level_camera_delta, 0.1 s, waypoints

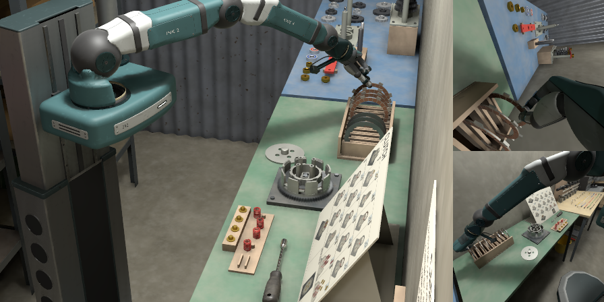R 402 912 1958, 61 77 -21, 29 3 96, 0, tips 15 40 124, 17 53 125, 6 44 71. Base. Camera 1041, -1 50 86, 100 2 0

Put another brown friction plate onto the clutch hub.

R499474500500499500500t501511496i501490496m500500498 B500500500
